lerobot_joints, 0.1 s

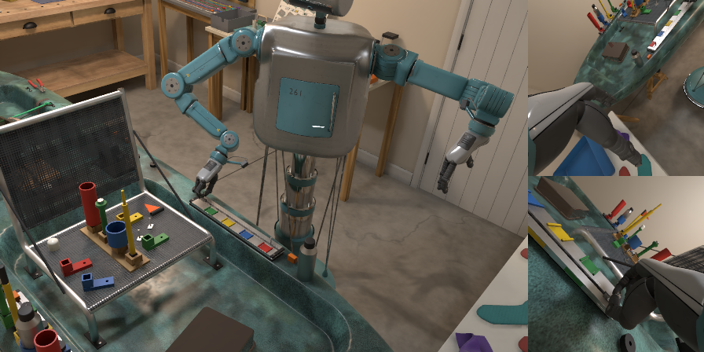R joints 16 57 -81 118 -26 -82 112, 297 -312 11, 19 -16 -97, 89 -39 24, 0, tips 18 37 106, 19 53 108, 7 44 63. L joints 71 71 -48 87 91 -94 -27, 431 460 355, -23 20 -95, -73 61 31, 96, tips 15 12 123, 21 -106 124, 4 -106 125. Torso joints 468. Base. Camera 1650 159 1066, -82 -15 -55, -23 97 6
{"right_j1.pos": 15.8, "right_j2.pos": 57.4, "right_j3.pos": -80.6, "right_j4.pos": 117.6, "right_j5.pos": -25.9, "right_j6.pos": -81.8, "right_j7.pos": 111.8, "right_grip.pos": 0, "right_thumb_x.pos": 18.0, "right_thumb_y.pos": 36.7, "right_thumb_z.pos": 106.3, "right_index_x.pos": 18.9, "right_index_y.pos": 52.7, "right_index_z.pos": 108.1, "right_middle_x.pos": 6.6, "right_middle_y.pos": 44.4, "right_middle_z.pos": 62.8, "left_j1.pos": 70.6, "left_j2.pos": 71.3, "left_j3.pos": -48.1, "left_j4.pos": 86.5, "left_j5.pos": 90.6, "left_j6.pos": -93.9, "left_j7.pos": -27.1, "left_grip.pos": 100, "left_thumb_x.pos": 15.2, "left_thumb_y.pos": 12.0, "left_thumb_z.pos": 123.1, "left_index_x.pos": 21.2, "left_index_y.pos": -105.7, "left_index_z.pos": 124.2, "left_middle_x.pos": 4.1, "left_middle_y.pos": -106.2, "left_middle_z.pos": 125.3, "t1.pos": 467.7, "forward.pos": 0.0, "left.pos": 0.0, "turn_left.pos": 0.0}

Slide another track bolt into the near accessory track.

{"right_j1.pos": 17.6, "right_j2.pos": 60.7, "right_j3.pos": -78.6, "right_j4.pos": 119.0, "right_j5.pos": -16.9, "right_j6.pos": -75.2, "right_j7.pos": 110.6, "right_grip.pos": 0, "right_thumb_x.pos": 18.6, "right_thumb_y.pos": 40.7, "right_thumb_z.pos": 104.6, "right_index_x.pos": 20.0, "right_index_y.pos": 49.3, "right_index_z.pos": 106.2, "right_middle_x.pos": 6.6, "right_middle_y.pos": 44.4, "right_middle_z.pos": 62.7, "left_j1.pos": 70.6, "left_j2.pos": 71.4, "left_j3.pos": -48.1, "left_j4.pos": 86.5, "left_j5.pos": 90.6, "left_j6.pos": -93.9, "left_j7.pos": -27.1, "left_grip.pos": 100, "left_thumb_x.pos": 15.2, "left_thumb_y.pos": 12.0, "left_thumb_z.pos": 123.1, "left_index_x.pos": 21.2, "left_index_y.pos": -105.7, "left_index_z.pos": 124.2, "left_middle_x.pos": 4.1, "left_middle_y.pos": -106.2, "left_middle_z.pos": 125.3, "t1.pos": 467.6, "forward.pos": -0.1, "left.pos": 0.0, "turn_left.pos": 0.0}
